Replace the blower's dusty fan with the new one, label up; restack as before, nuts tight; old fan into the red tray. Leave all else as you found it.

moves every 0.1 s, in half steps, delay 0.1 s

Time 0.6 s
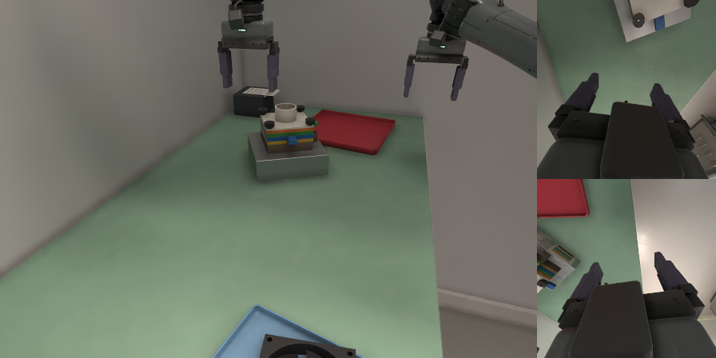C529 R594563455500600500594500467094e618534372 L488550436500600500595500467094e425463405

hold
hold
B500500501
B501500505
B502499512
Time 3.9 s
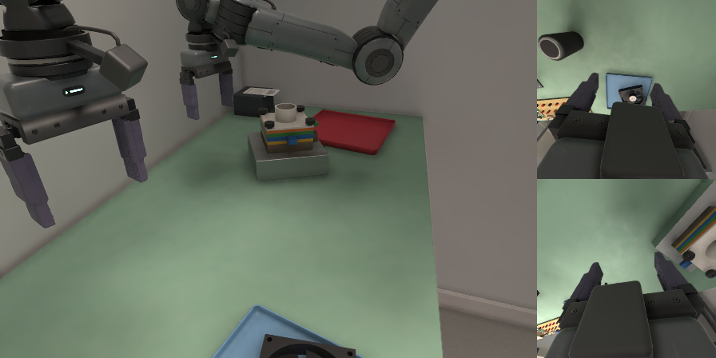C529 R464563433500600500557500582094e549534434 L454550325500600500557500582094e468463256

B503499521
B502499513
B501499505
hold
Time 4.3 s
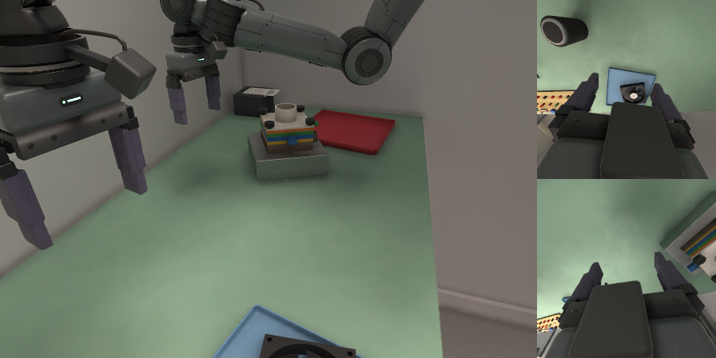C529 R460563428500600500552500585094e545534434 L456550320500600500552500585094e473463253

hold
hold
hold
R500490500
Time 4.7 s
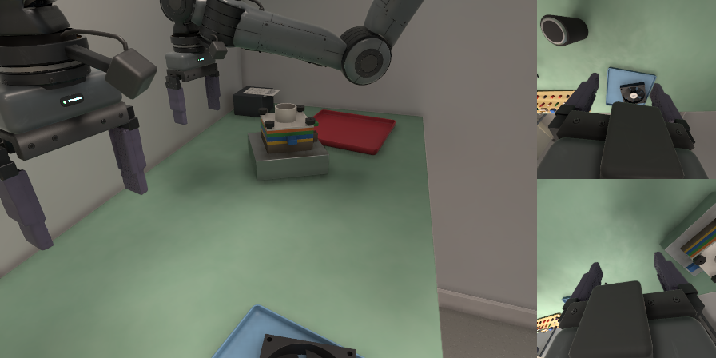C529 R460563428500600500552500585094e546534434 L456550321500600500552500585094e472463253

R500480500
R500480500
R500486500
hold
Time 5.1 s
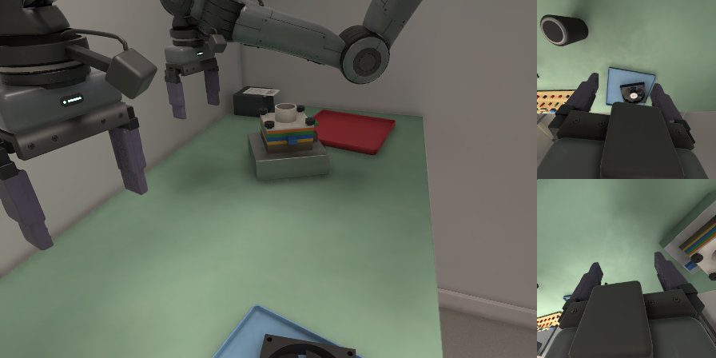C529 R460559428500600500552500585094e545534435 L456550321500600500552500585094e472463253

R500498500
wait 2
R498498500
R489492505505500505500
R472482513513498513500
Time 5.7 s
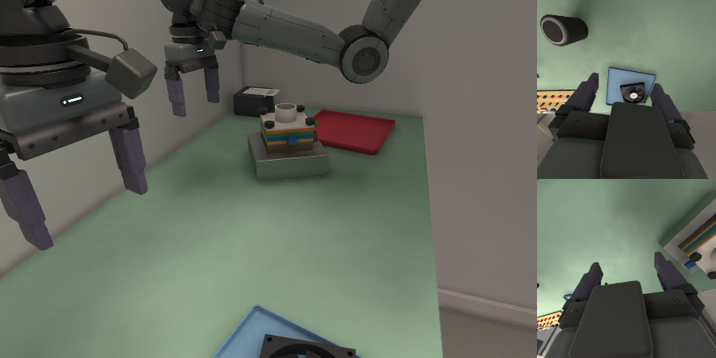C529 R459558428499600500552500585094e544533435 L456550320500600500552500585094e472463253

R455470519520498522500e490490525
R438454523526496531500e485486532
R423438521532492540500e480480544
R413422513535490549500e477474557
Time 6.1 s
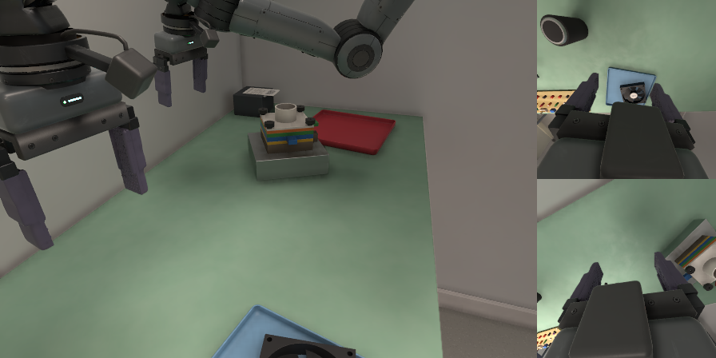C529 R448550432480596517551495586094e540530443 L456550320500600500552500585094e472463253

R407410498532484556500e475466566
R410404478529476559500
R420406458522468558500
R439422436517458552500e480442579
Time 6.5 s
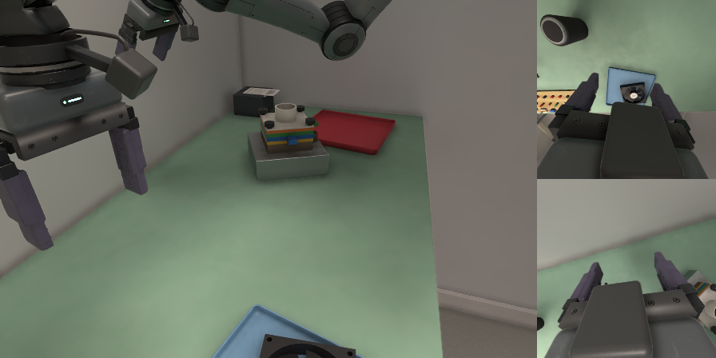C529 R428530430439573531540494592094e534520458 L456550321500600500552500585094e473463253

R464448420510450543500e483432584
R493482419505446528500e487426583
R522522429498446509500e494420580
R552556452495450489500e503416580
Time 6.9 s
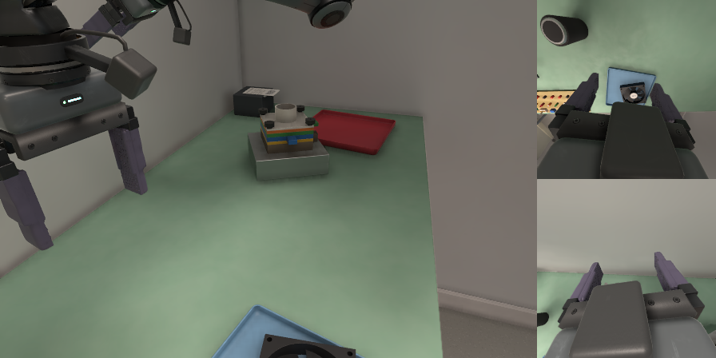C529 R423522413414551507505495600094e530504476 L456550320500600500552500585094e473463253

R579584485495456472500e508410574
R603604525496468456500e514410569
R621606559497482443500e518408559
R635598589500496438500e525412552
